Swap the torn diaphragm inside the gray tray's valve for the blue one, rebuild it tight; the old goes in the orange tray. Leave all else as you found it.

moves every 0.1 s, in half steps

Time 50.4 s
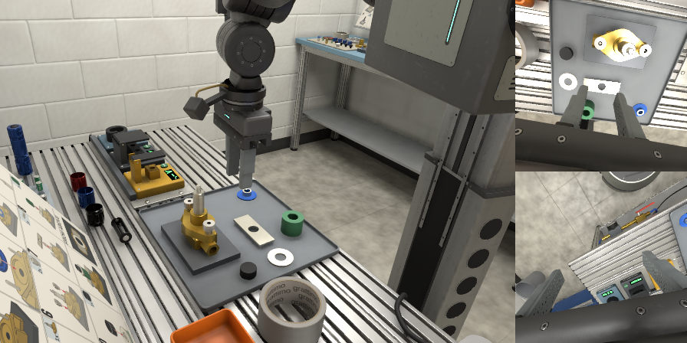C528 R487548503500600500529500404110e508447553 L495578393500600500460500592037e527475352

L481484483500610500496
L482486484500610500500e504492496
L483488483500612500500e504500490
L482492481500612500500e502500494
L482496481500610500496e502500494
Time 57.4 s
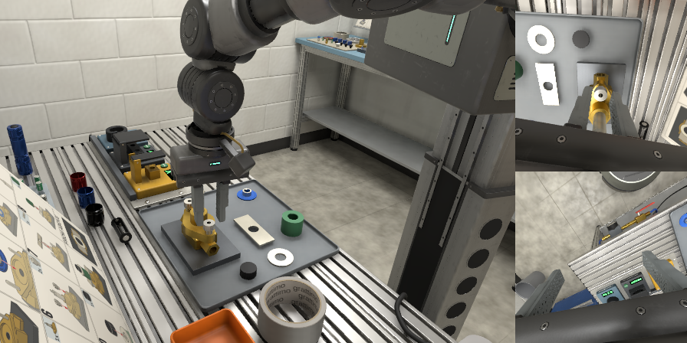C528 R487548504500600500529500404110e508447553 L485592382500600500404500471026e525491347

L501500499500628500500
L500500500500628500500e498488509
L500498500500626500500
L500500500500626500500e500500500
L501500499500626500500e500502500
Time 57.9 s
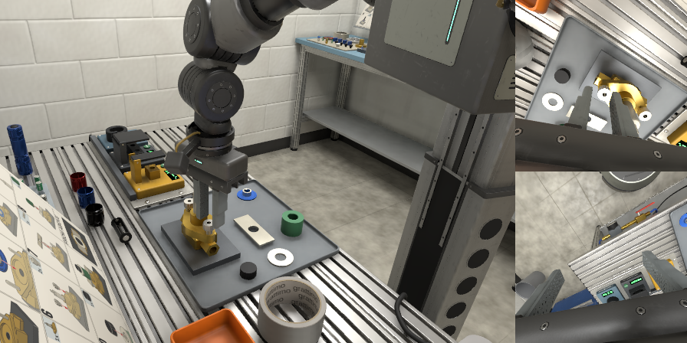C528 R486548504500600500529500404110e508447553 L485592381500600500429500570026e525487349

L500500500500626500500e500500500
L501500499500628500500e500500500
L500500500500628500500
L500500500500626500500e500500500
L499498501500626500500e500500500
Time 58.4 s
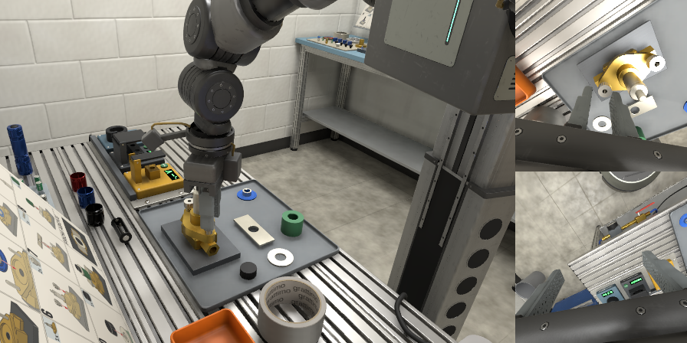C528 R487548503500600500529500404110e508447553 L485592381500600500528500596026e525487349

L499502501500626500500e500506497
L497506503500626500500e499506501
L497508503500626500500e497508503
L500516503500626500500e499514499
L500518503500620500500e496514504
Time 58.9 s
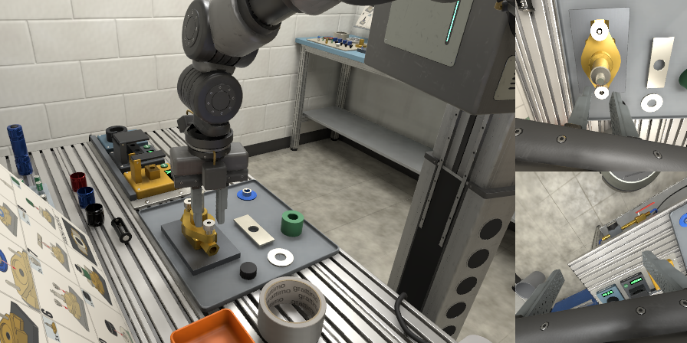C528 R486548503500600500529500404110e508447553 L484593382500600500598500521026e525489350

L499518501500594500500e497520500
L496510502500562500474e497510503
L499504501500530500500
L501502501500512500500
hold
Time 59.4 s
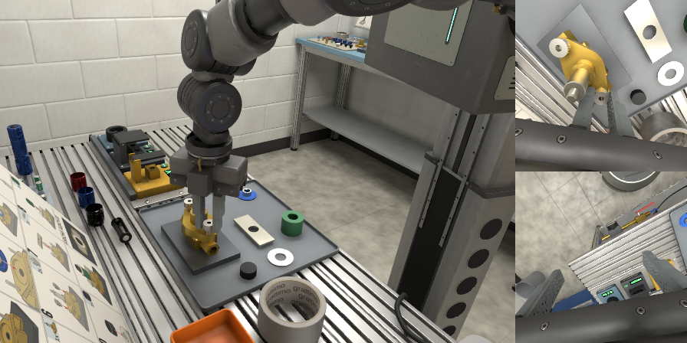C528 R486548503500600500529500404110e508447553 L484596382500600500596500472019e524491350

hold
hold
L500500500500452500500
L500500500500404500500
L500500500500376500500
L500500500501374501500
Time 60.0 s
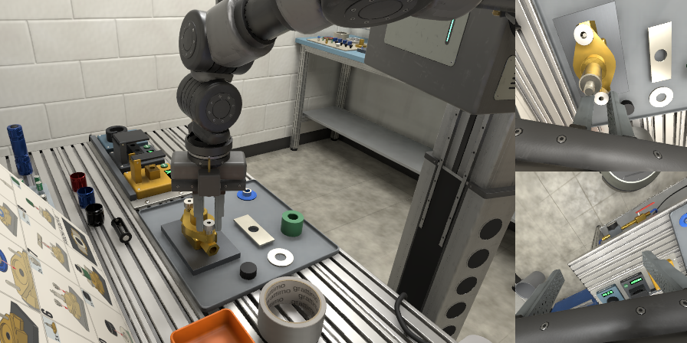C528 R487548503500600500529500404110e508447553 L484596382500600499597500523018e524495348

L500500500501374501500
L500500500501374501500
L500500500500372500500
L500500500500372500500e501522493
L499500499500372500500e500508497
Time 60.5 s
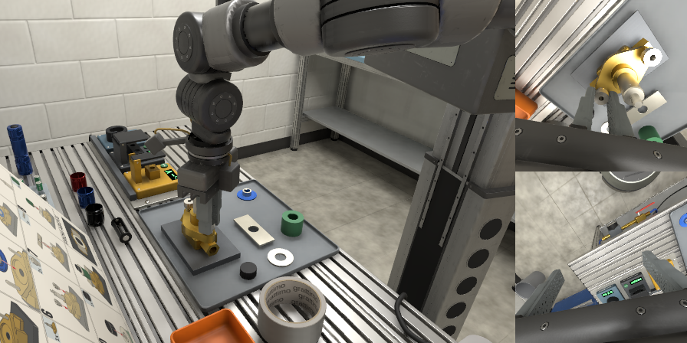C528 R487548504500600500529500404110e508447553 L485596382500600500537500593018e526502345

L499500499500374500500e499500499
L499500499500374500500e500496500
L499500499500372500500e499500499
L499500499500374500500e500498500
L499500499500374500500e500498500
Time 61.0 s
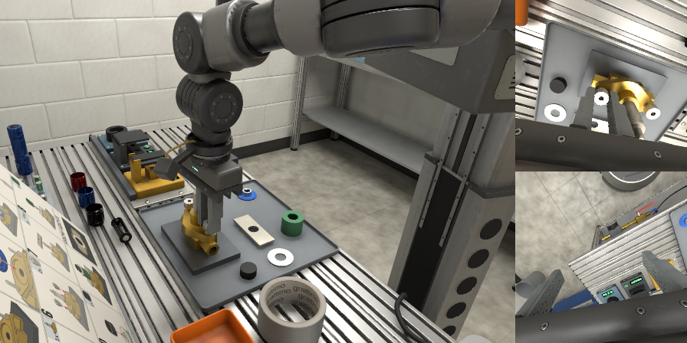C528 R487548504500600500529500404110e508447553 L484596383500600500436500577018e526502345

L499500499500372500500e500498500
L500500497500372500500e500498497
L500500497500372500500e500500497
L500500497500374500500e500500497
L500500497499374499500e500502503
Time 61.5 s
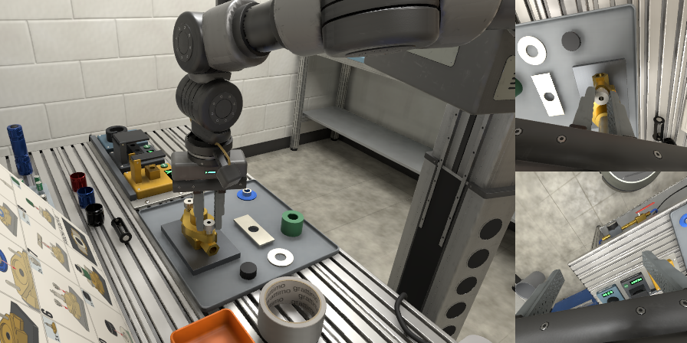C528 R487549504500600500529500404110e508447553 L484596383500600501402500480018e526502345

L500500497499374499500e499498504
L500500497500372500500e499500499
L501500499500380500500e500494500
L501500499500404500500
L501500499500438500510
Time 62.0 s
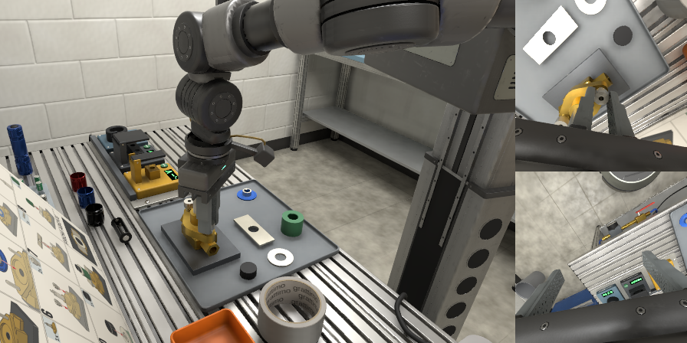C528 R486549504500600500529500404110e508447553 L484596383500600500469500405018e526502345

L501500499500470500507
hold
hold
L500498500500508500500
L501490499500548500500e499478499
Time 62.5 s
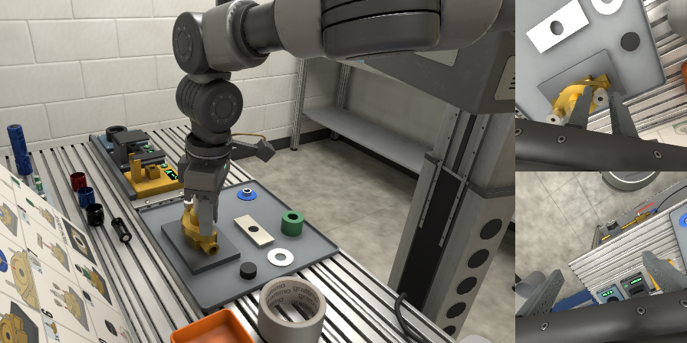C528 R487548503500600500529500404110e508447553 L484596382500600500486500401025e526503345

L503480497500592500500e499460507
L503478497500620500500
L504482498500624500500
L503488497500626500500
L503494497500626500500e498466511
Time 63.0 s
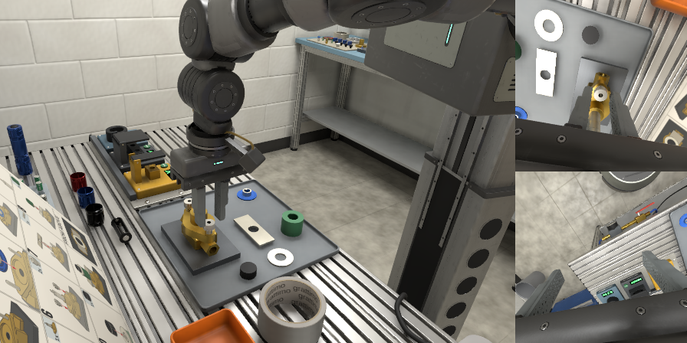C528 R487548504500600500529500404110e508447553 L485592382500600500419500442025e526494346

L501498499500628500500
L500498500500626500500
L501500499500626500500
L500498500500626500500e499486507
L500500500500626500500e500500500
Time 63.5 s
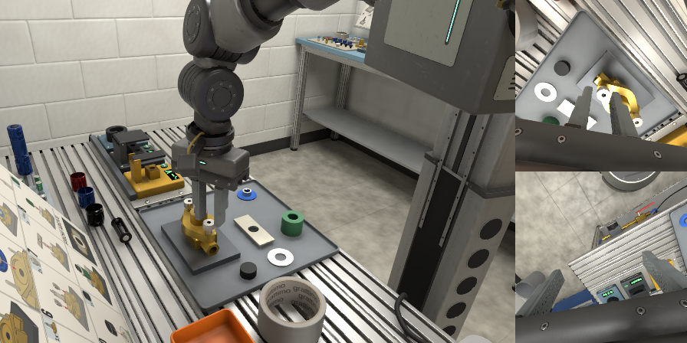C528 R487548504500600500529500404110e508447553 L485591381500600500416500554025e525487349

L500500500500626500500
L500500497500626500500e500500500
L500500500500628500500e501504496
L500500500500626500500
L500500500500626500500e500500500
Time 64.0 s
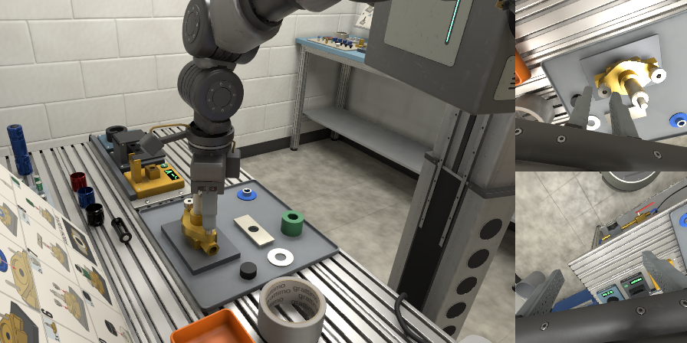C528 R486548504500600500529500404110e508447553 L485591381500600500496500600025e525488349

L499500501500628500500e500500500
L500502503500626500500e500508497
L500506503500626500500
L500508503500626500500e499504501
L497514503500628500500e496514504
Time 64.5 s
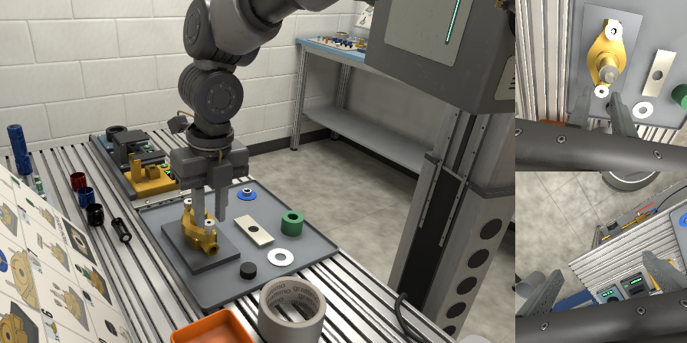C528 R486548503500600500529500404110e508447553 L485592382500600500586500551025e525488350

L497520503500620500500e497518500
L499518501500594500500e497520500
L499510501500562500475e499514499
L499504501500530500500
hold
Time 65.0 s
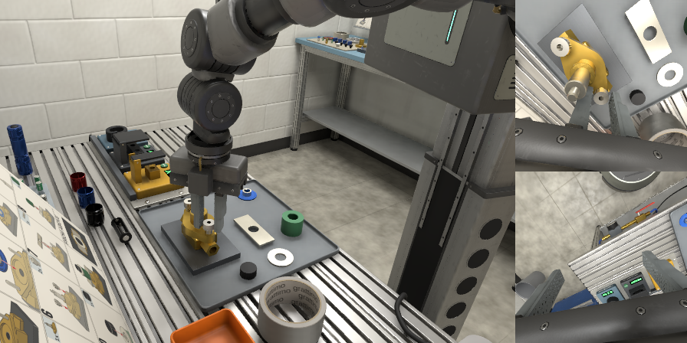C528 R486548503500600500529500404110e508447553 L484596382500600500596500473019e524492350

L500500500500502500500
hold
hold
L500500500500452500500
L500500500500404500500
L500500500500374500500
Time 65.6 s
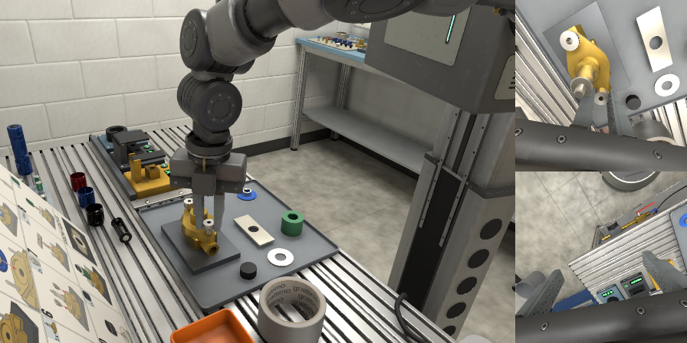C528 R486548504500600500529500404110e508447553 L484596382500600500600500501018e524494349

L500500500500374500500
L500500500500374500500
L500500500500372500500
L500500500501374501500
Re500502500 L500500500501374501500e502512494
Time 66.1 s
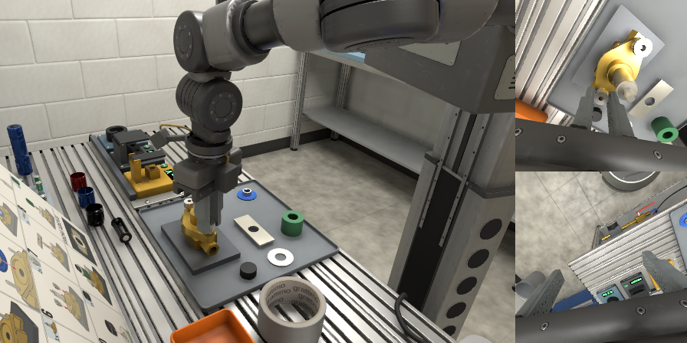C528 R487548504500600500529500404110e508447553 L484596382500600500546500589018e525502345

L499500499500376500500
L499500499500374500500e500500500
L499500499500372500500e499500499
L499500499500372500500e499492501
L499500499500372500500e500498500
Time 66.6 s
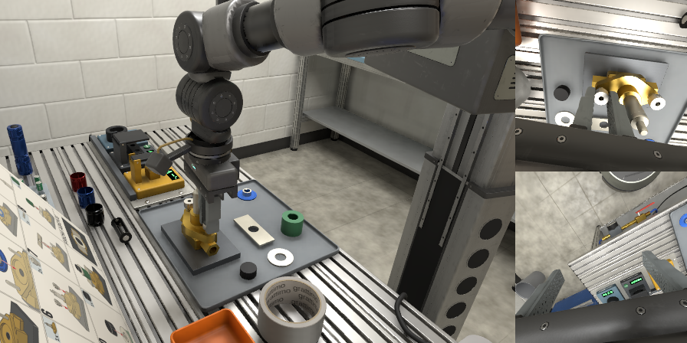C528 R487548504500600500529500404110e508447553 L484596383500600500444500583018e526502345

Re500502500 L499500499500374500500e499496501
L499500499500374500500e499502499
Re500500500 L500500497500374500500e500496500
L500500497500374500500
Re500502500 L500500497500374500500e500498500
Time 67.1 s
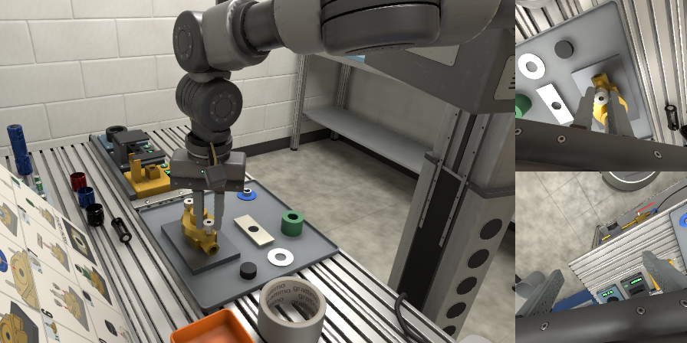C528 R487548504500600500529500404110e508447553 L484596383500600500400500491018e526502345

L500500497500372500500e501500499
Re500500500 L500500497500374500500e497494503
Re500500500 L501500499500372500500e499498501
Re500500500 L501500499499380499500e499496501
L501500499500404500500
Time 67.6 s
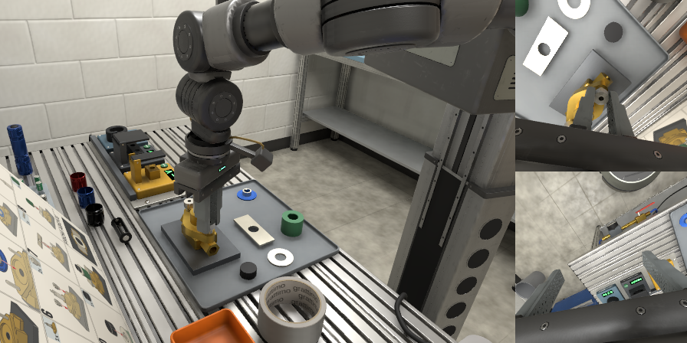C528 R486548504500600500529500404110e508447553 L484595383500600500460500408018e526502345

L501500499500436500510
L501500499500468500507
hold
hold
L500498500500510500500
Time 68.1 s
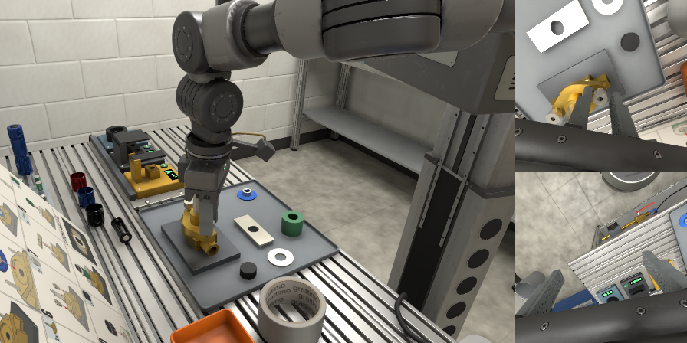C528 R487548503500600500529500404110e508447553 L484595382500600500488500401025e526503344

L501490499500548500500
L503480497500592500500e500464503
L503478497500620500500e499452504
L501482499500626500500e499454507
L501488499500628500500e499460507
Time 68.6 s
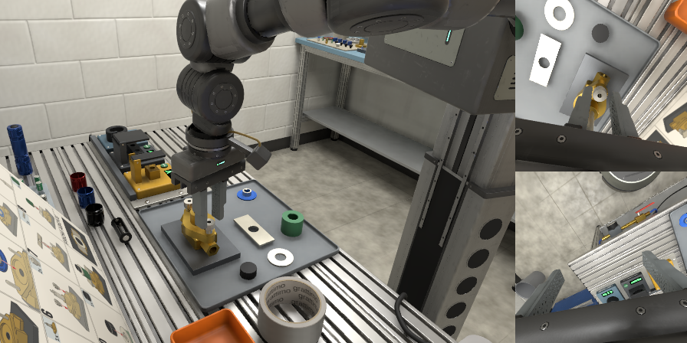C528 R486548503500600500529500404110e508447553 L484592382500600500425500433025e526495345

L504498496500628500500e498472511
L501496499500626500500
L501500499500626500500
L500498500500626500500
L501500499500626500500e499486507
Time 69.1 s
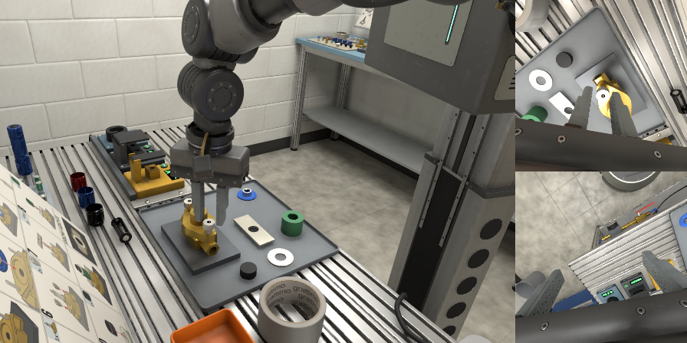C528 R487548503500600500529500404110e508447553 L485591381500600500403500524025e525489348

L500498500500628500500e500492503
L500500500500626500500
L500500500500626500500e500498500
L501500499500626500500
L500500500500626500500e501504496
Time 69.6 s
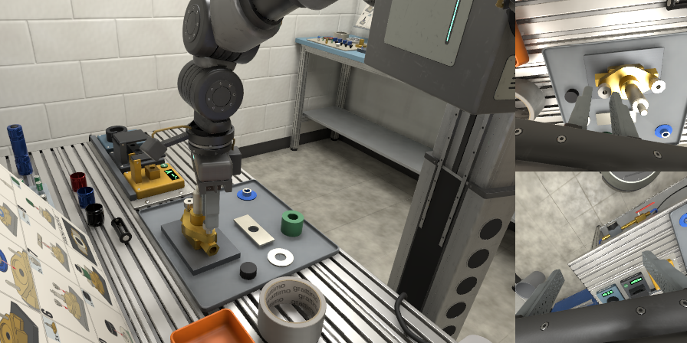C528 R486548503500600500529500404110e508447553 L485591381500600500485500599025e525487349

L500500500500626500500e501498499
L499500501501628501500e501506496
L499500501500628500500e500500500
L499504501500628500500e499504501
L500510503500626500500e497508503
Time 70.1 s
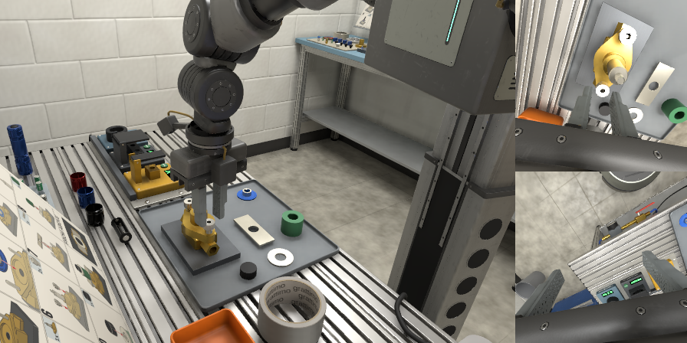C528 R487548503500600500529500404110e508447553 L485591382500600500580500560025e525488349

L499516504500626500500e496514504
L499520504500622500500e495518506
L499516501500594500500
L499510501500562500475
L499504501500530500500
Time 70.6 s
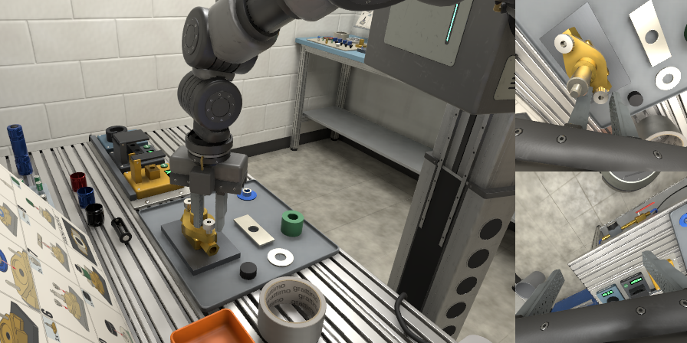C528 R486548503500600500529500404110e508447553 L484595382500600500597500477025e524490350

hold
L500500500500502500500
hold
hold
hold
hold
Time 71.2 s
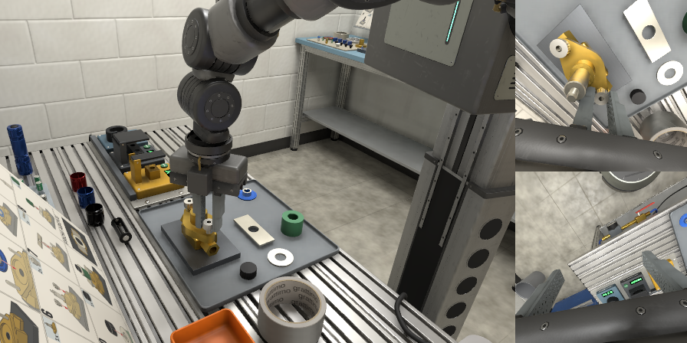C528 R487548503500600500529500404110e508447553 L484596382500600500596500472018e524490351

L500500500500452500500
L500498500500402500500
L500498500500374500500
L500498500500372500500
L500498500500372500500
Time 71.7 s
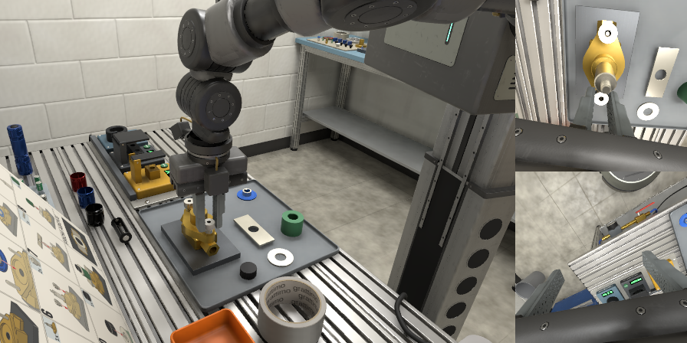C528 R486548503500600500529500404110e508447553 L484595382500600500585500553018e524495348

L500498500500370500500
L500498500499372501500
L500498500499372501500
Re500500500 L499498499499372501500e502514494
L499498499500372500500e500504497
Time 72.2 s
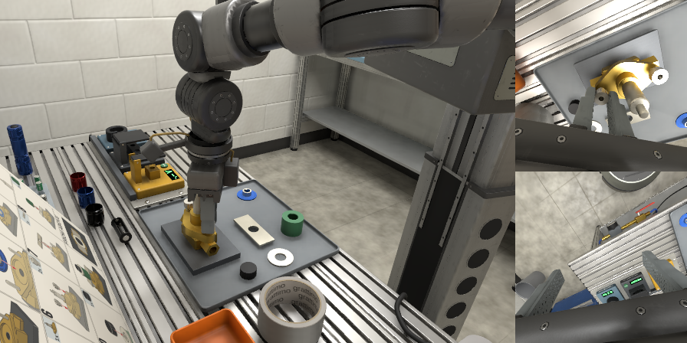C528 R487548503500600500529500404110e508447553 L484595383500600500492500600018e526502345

L499498499500372500500e500494500
L499498499499372501500e499498499
L499498499499372501500e501494501
L499498499500372500500e499498499
Re500502500 L499498499500372500500e499494501
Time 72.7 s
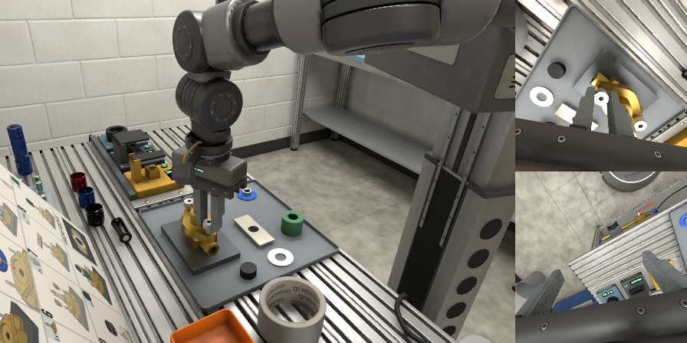C528 R487549504500600500529500404110e508447553 L484595383500600500408500539018e526502345

L500498497500372500500
Re501500501 L500498497500374500500e500496500
Re500500500 L500498497500372500500e499494501
L500496497499370499500e496490504
L501496499499372499500e499502501
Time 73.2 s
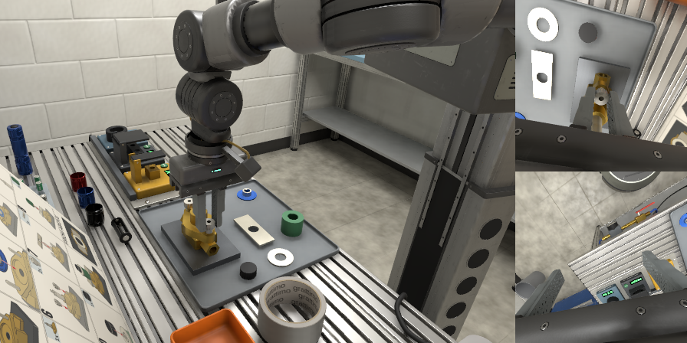C528 R486548504500600500529500404110e508447553 L484595383500600500422500437018e526502345

Re500498497 L501496499500374500500e500498500
Re503500497 L501496499500372500500e500494500
Re503500500 L501496499500372500500e499496501
L501498499500380500500
L500500500500422500500
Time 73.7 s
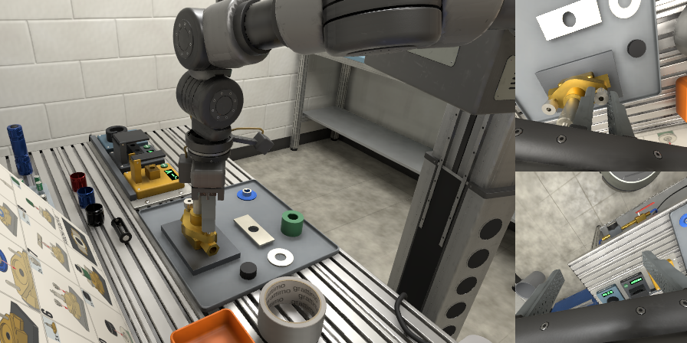C528 R487548504500600500529500404110e508447553 L484595382500600500516500401018e526502345

L500502500500466500500
hold
hold
hold
L501480499
L501462499500506500500
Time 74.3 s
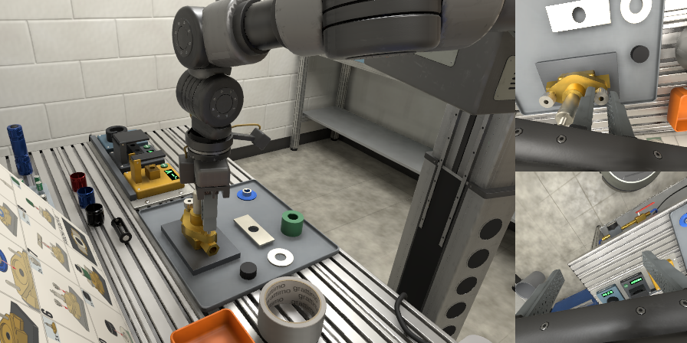C528 R486549503500600500529500404110e508447553 L484593382499600500522500403018e526503344

L502452491500534500500e504448496
L505460486501566499500e505436497
L506472478500592500500e508442494
L508486475500602500500e509458492
L507494474500606500500e510480485
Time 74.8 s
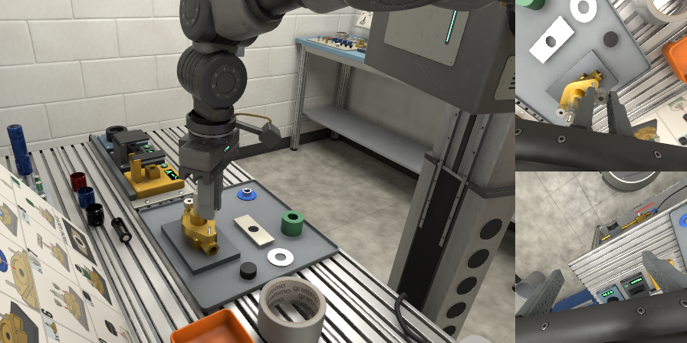C528 R487548504500600500529500404110e508447553 L486586378500600500459500409018e528490343

L507500474499606499500e509486487
L507506474499606499500e507484493
L507508474500606500500
L508512475500606500500
L508516475500606500500
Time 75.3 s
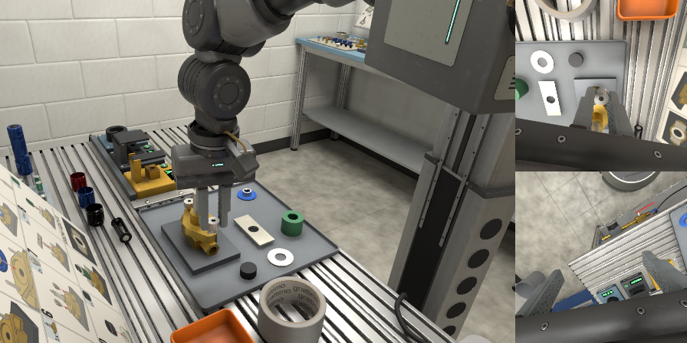C528 R486548504500600500529500404110e508447553 L487587372500600500406500467018e530487340

L507524474500606500500
L505530473500606500500e506518484
L507544474500606500500e503536484
L507558477500600500500e504548480
L506572481500578500500
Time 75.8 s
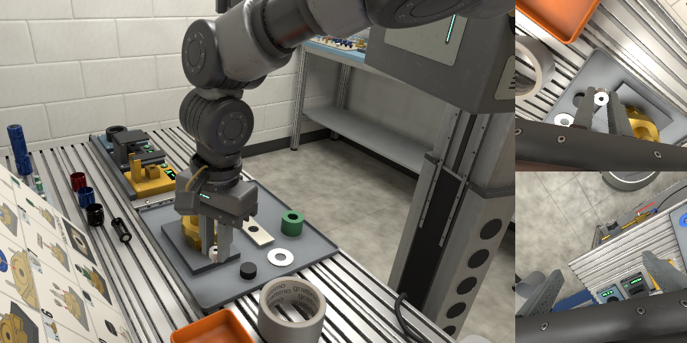C528 R487548503500600500529500404110e508447553 L489596366501600500415501552018e530492337

L503576487500554503500e499562499
Re500502500 L502560494499528501500e499552499
L501538499500512500513e500542497
L500514500e500516500
hold
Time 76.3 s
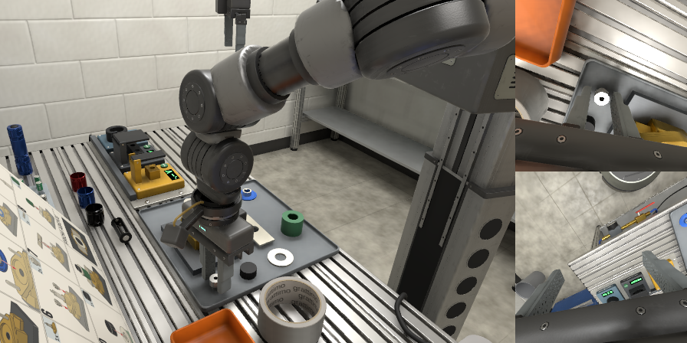C528 R487549503500600500529500404110e508447553 L489609364501600500431500572031e530503337

hold
hold
hold
hold
L500476500
L497448503500506500500
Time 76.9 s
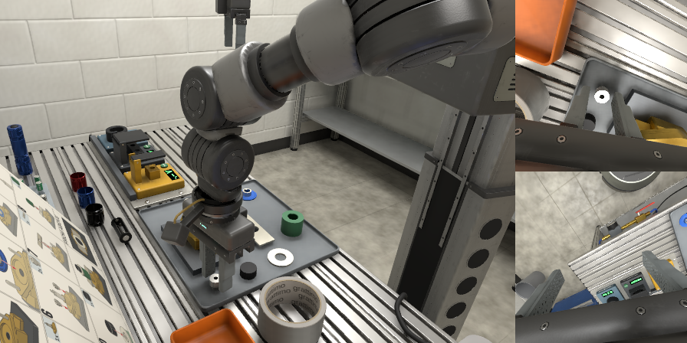C528 R486548503500600500529500404110e508447553 L489607365500600500431500572031e530502337

L494412510501524501500
L491396522500546500500
L485394535500576500500
L480410547499600499497
L478430552500612500500
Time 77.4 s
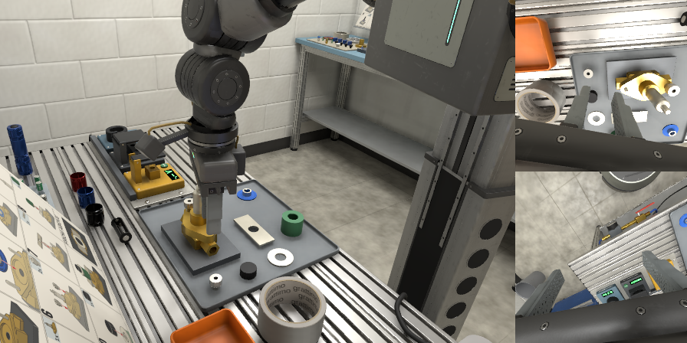C528 R487548503500600500529500404110e508447553 L486584372500600500481500598031e530484340

L476448554500614500500e484458548
L476462551500614500500e483466552
L476472551500616500500
L476480551500616500500e482484554
L478486552500616500500e483490552
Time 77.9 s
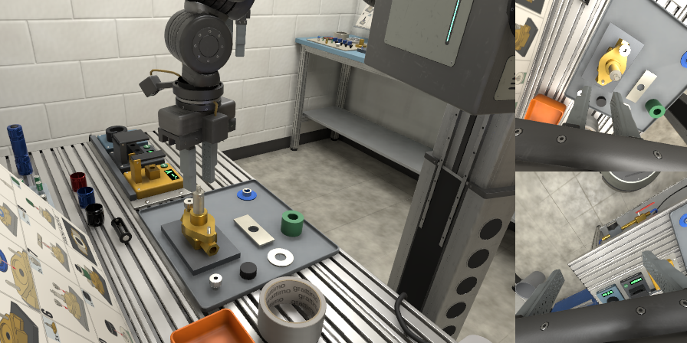C528 R487548503500600500529500404110e508447553 L480576385500600500571500570028e526476353

L478494552500616500500e482500551
L476502551500616500497e482502554
L476514551500616500500e479518554
L477528550500610500500e480528549
L485556535500576500500e481552531
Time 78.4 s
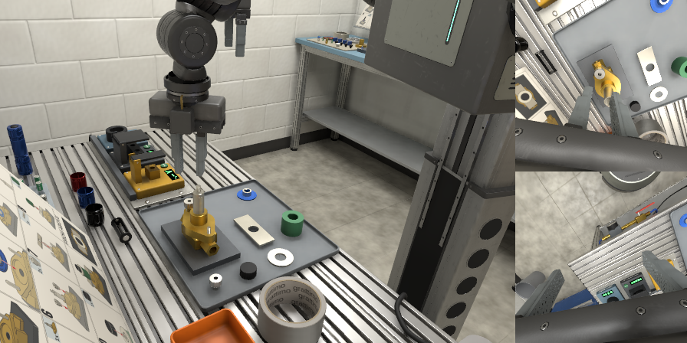C528 R487548504500600500529500404110e508447553 L474579397500600500598500482025e521478366

L492574515500536500500e484564512
L500570503500510500500
L500546500
L500520500
hold
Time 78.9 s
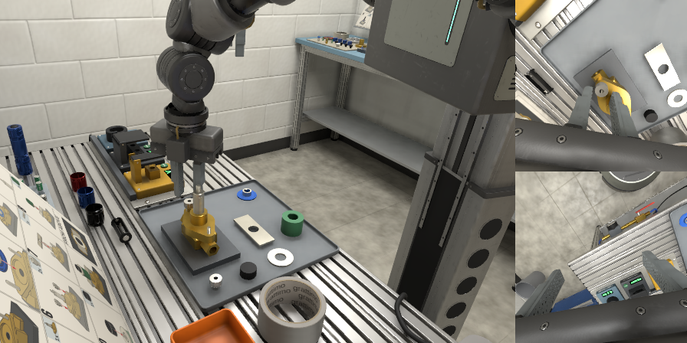C528 R486548503500600500529500404110e508447553 L474591398500600500597500474025e519489369

hold
hold
hold
hold
L501512499
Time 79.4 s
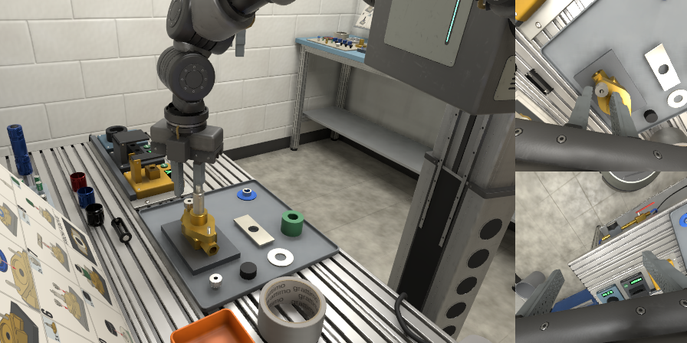C528 R486548503500600500529500404110e508447553 L474591398500600500597500474025e519489368

L501526499
L501530499
L500522500
hold
L500504500
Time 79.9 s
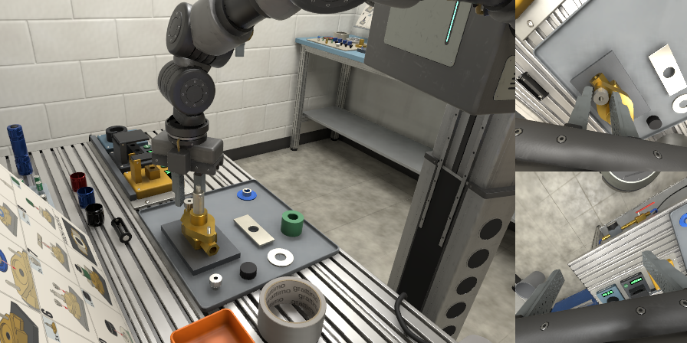C528 R486548503500600500529500404110e508447553 L474596398500600500597500474025e518493369

hold
L500500500500500500475
hold
hold
hold
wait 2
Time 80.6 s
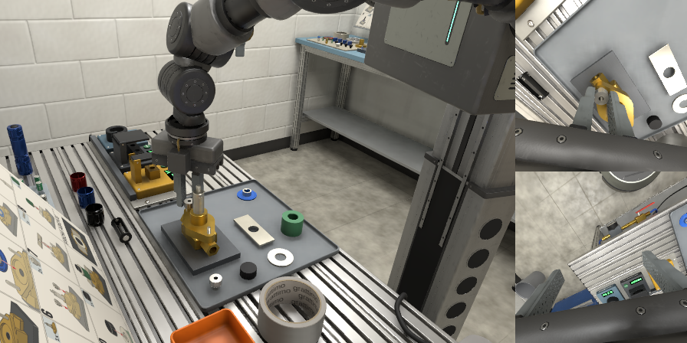C528 R487548503500600500529500404110e508447553 L474596398500600500597500474019e518493369

L500500500500454500500
L500500500500406500500
L500500500500376500500
L500500500501374501500
L500500500501372501500
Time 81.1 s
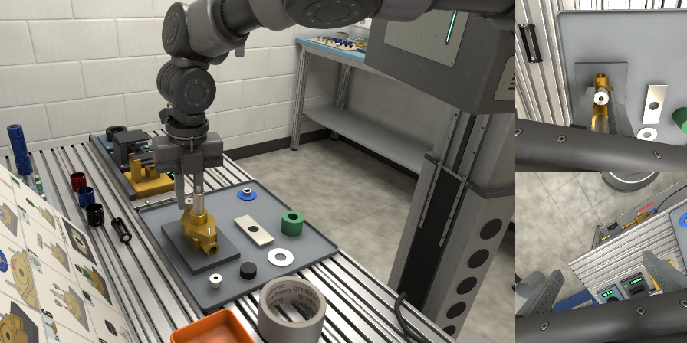C528 R486548503500600500529500404110e508447553 L474596398500600500590500543019e518498366

L500500500500372500500
L500500500500372500500
L499500499500374500500e501518496
L499500499500374500500e501506499
L499500499500372500500e503498500
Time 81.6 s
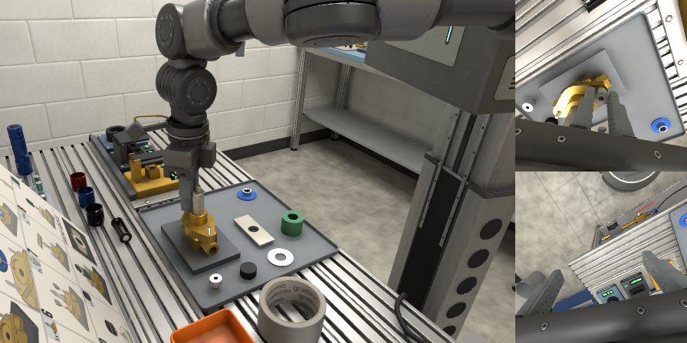C528 R487548504500600500529500404110e508447553 L474596398500600500505500600019e519504364

L499500499500372500500e503496500
L499500499500374500500e499492501
L499500499499376501500
L499500499499374501500e503500500
L500500497500372500500e499500499
